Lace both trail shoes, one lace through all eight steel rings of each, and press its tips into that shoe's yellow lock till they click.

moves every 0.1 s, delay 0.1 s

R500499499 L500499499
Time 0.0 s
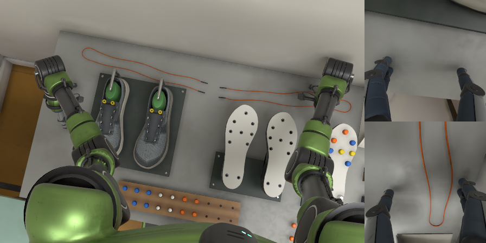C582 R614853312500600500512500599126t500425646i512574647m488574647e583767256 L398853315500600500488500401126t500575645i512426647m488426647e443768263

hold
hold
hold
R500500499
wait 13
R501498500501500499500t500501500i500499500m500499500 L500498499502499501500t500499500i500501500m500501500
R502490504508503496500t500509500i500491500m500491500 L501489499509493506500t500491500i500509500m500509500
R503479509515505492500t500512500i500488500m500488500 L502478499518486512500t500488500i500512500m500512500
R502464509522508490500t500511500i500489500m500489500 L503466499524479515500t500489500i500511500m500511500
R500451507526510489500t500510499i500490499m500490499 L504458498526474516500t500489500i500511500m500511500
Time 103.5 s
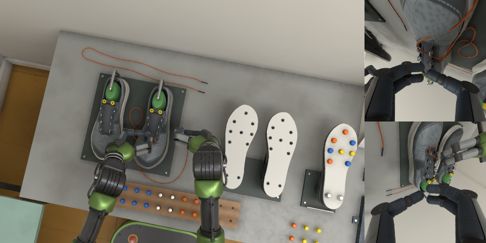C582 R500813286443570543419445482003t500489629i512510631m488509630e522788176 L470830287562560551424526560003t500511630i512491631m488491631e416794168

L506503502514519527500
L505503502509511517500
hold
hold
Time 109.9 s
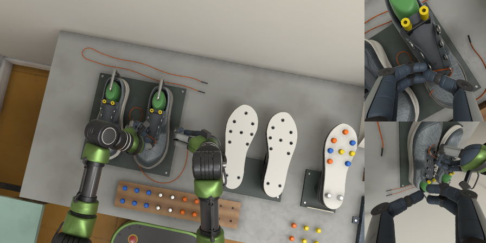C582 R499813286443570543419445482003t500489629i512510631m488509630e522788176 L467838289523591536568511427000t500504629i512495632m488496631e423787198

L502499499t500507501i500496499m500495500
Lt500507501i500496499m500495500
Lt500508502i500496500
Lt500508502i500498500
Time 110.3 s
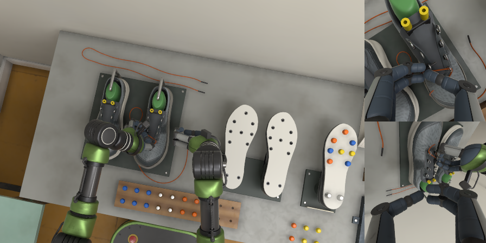C582 R500813286443570543419445482003t500489629i512510631m488509630e522788176 L467838289523590535568511427000t500507628i512491630m488491631e423787198

Lt500507503
Lt500506503
hold
L502499499
L500491496t500505504
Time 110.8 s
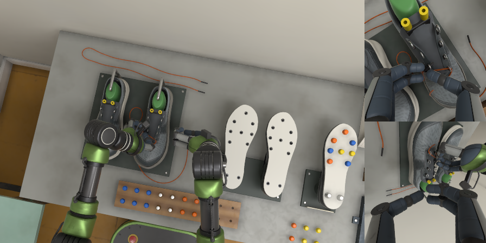C582 R500813286443570543419445482003t500489629i512510631m488509630e522788176 L467838289524590535568511427003t500510628i512490630m488490631e423787198

L498484493503501501500t500505504
L498482491516508503500
L498487491530516506500t500499500
L500493492539524509500t500496498
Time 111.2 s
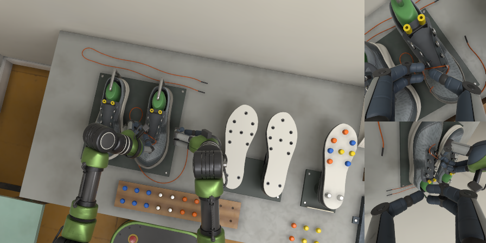C582 R500813287443570543419445482003t500489629i512510631m488509630e522788176 L467833287524585547562524425007t500515632i512490630m488490631e421790191

L501497495541528512500
L501499497539531515500
L502500498538532518500
L502500498536533520500
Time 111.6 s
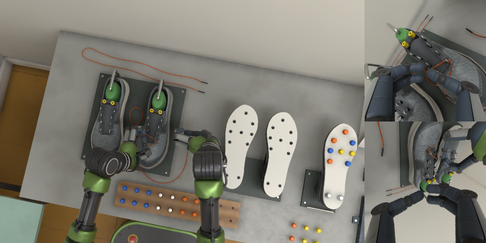C582 R500813286443570543419445482003t500489629i512510631m488509630e522788176 L468832287533561572527567431003t500511630i512490630m488490631e419793177

L502500498534533522500
L501499498532534524500
L501499499531534526500
L501499499529534528500
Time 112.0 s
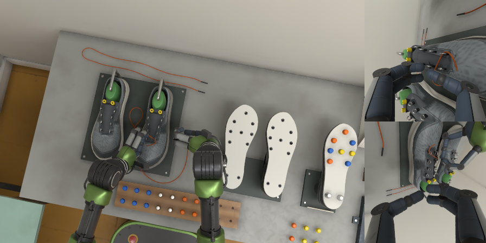C582 R500813286443570543419445482003t500489629i512510631m488509630e522788176 L468831287549544576482590460003t500511630i512490630m488490631e416794170

L501499500528533530500
L501499500527533531500
L502499500526533532500
L502498499524532534500
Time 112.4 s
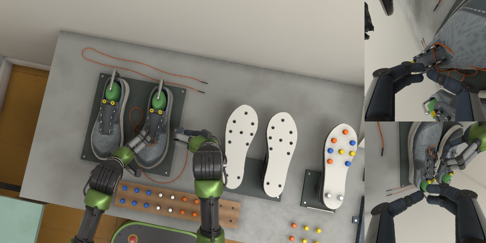C582 R500813286443570543419445482003t500489629i512510631m488509630e522788176 L469831287562541567442581504003t500511630i512490630m488490631e416794168

L502497499523531535500
L502497500523531536500
L502497500522531536500
L503497500522530537500
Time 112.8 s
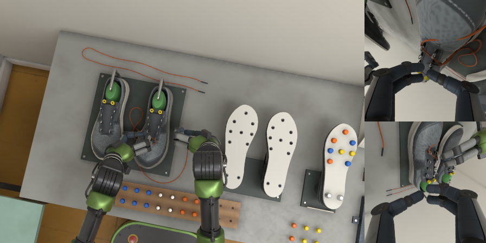C582 R500813286443570543419445482003t500489629i512510631m488509630e522788176 L470831287565553554424545548003t500511630i512490630m488490631e416794167

L503497500521528537500
L505500501518524533500
L506502503514519527500
L505503502509512516500
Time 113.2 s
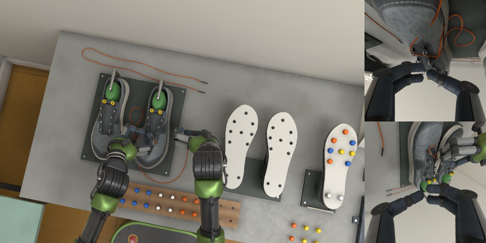C582 R500813286443570543419445482003t500489629i512510631m488509630e522788176 L471831287556567548434502575003t500511630i512490630m488490631e416794168

L502502501504506508500
hold
hold
hold
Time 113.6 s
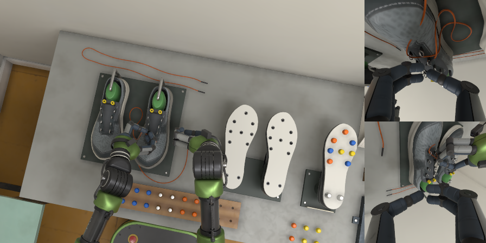C582 R500813286443570543419445482003t500489629i512510631m488509630e522788176 L472832288554569548438495578003t500511630i512490630m488490631e417794169

L495493494500499499500
L490487491499497496500
L488487490493490486500
L490491493487482474500
L492497496482475465500
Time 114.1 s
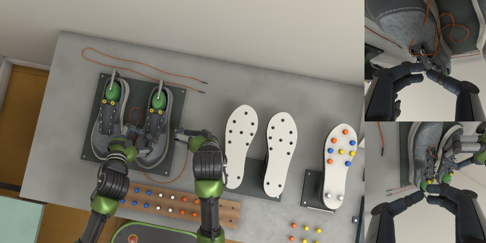C582 R500813286443570543419445482003t500489629i512510631m488509630e522788176 L469828286557566549433504574003t500511630i512490630m488490631e415794166

L495501498480472462500
L497502499479471462500
L498503499479470463500
L498503499478470465500
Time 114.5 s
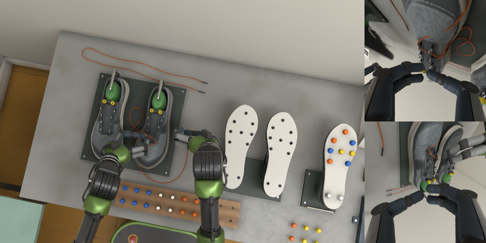C582 R500813286443570543419445482003t500489629i512510631m488509630e522788176 L468828285566550556425550544003t500511630i512490630m488490631e415794165

L498503499478469466500
L499502499477469466500
L499502499476468467500
L499502500474468468500
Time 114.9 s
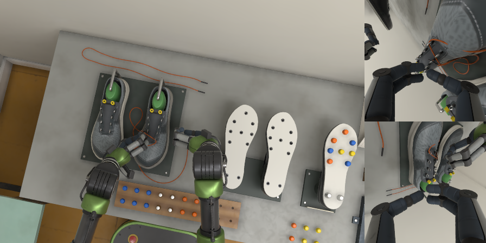C582 R500813286443570543419445482003t500489629i512510631m488509630e522788176 L467829285561539569446584501003t500511630i512490630m488490631e415794165

L499502500473467470500
L499501500472467471500
L499501499471467473500
L499500500470467474500
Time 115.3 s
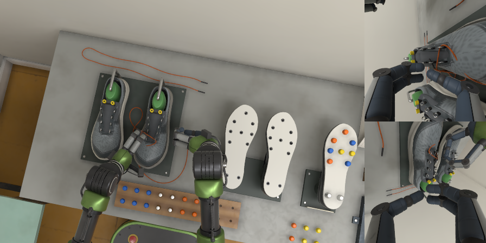C582 R500813286443570543419445482003t500489629i512510631m488509630e522788176 L466830286547542578487590459003t500511630i512490630m488490631e416794168

L499500501468467476500
L499501501466468478500
L499501502464469480500
L499501502462469483500
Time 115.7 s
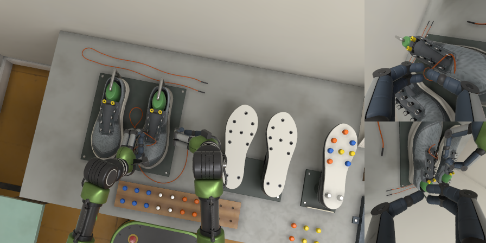C582 R500813286443570543419445482003t500489629i512510631m488509630e522788176 L466831286531560574533566433003t500511630i512490630m488490631e418793176

L498500503461470485500
L498500503458472488500
L498500503458474491500
L499503503462479494500
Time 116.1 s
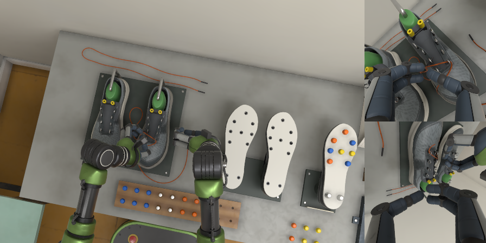C582 R500813286443570543419445482003t500489629i512510631m488509630e522788176 L465832287522585549567523429003t500511630i512490630m488490631e421790191

L500506503469485497500
L500505502480491499500
hold
L500500499
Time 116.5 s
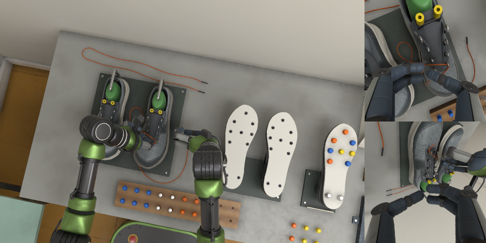C582 R500813287443570543419445482003t500489629i512510631m488509630e522788176 L465834288520596521579497438003t500511630i512490630m488490631e422786202

hold
hold
hold
hold
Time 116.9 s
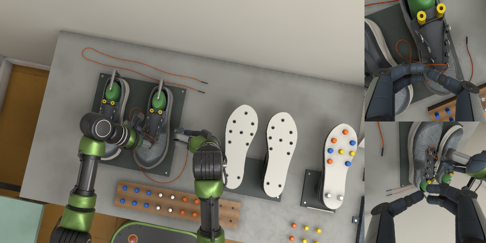C582 R500813286443570543419445482003t500489629i512510631m488509630e522788176 L465834287520596520579497439003t500511630i512490630m488490631e422786202

hold
L500500499
hold
L500500499
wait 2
L500501500503505498500
L501504500506510496500
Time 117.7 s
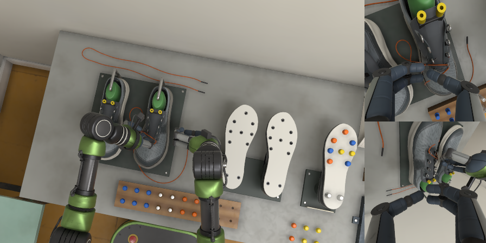C582 R500813286443570543419445482003t500489629i512510631m488509630e522788176 L465834288520596520579497439003t500511630i512490630m488490631e422786202

L501506501508513494500
L501507501508513494500
L502508501505509496500
L502509501503505498500
